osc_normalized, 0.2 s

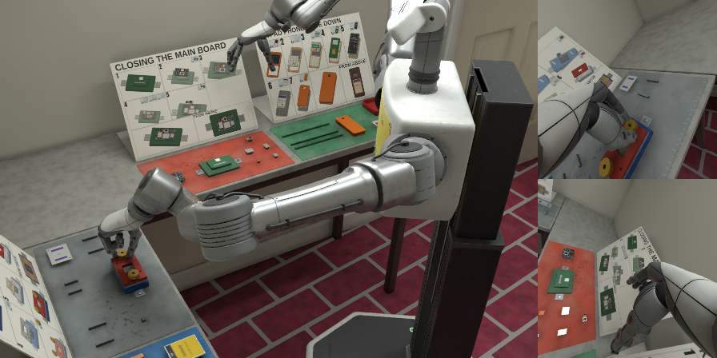R 483 -474 241, 0 0 -100, 100 0 0, 104, tips 9 -10 133, 25 112 135, 7 113 135, -11 113 131. L 725 169 47, 0 1 -100, -100 -9 0, 9, tips 16 -33 134, 16 -68 135, 7 -48 68, -11 -46 61. Base. Camera 278 1295 1096, 7 -81 -58, -100 -9 1

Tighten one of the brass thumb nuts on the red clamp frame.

[0.000, 0.000, 0.000, 0.000, 0.000, 0.000, -1.00, 0.000, 0.000, 0.000, 0.000, 0.000, 0.000, 0.000, 0.000, 0.000, 0.000, 0.000, 0.000, -0.001, 0.000, 0.005, 0.001, -0.004, -0.279, 1.00, -0.006, 0.004, 0.000, 0.000, 0.000, 0.000, 0.000, 0.000, 0.000, 0.000, 0.000, 0.000, 0.000, 0.000, 0.000]
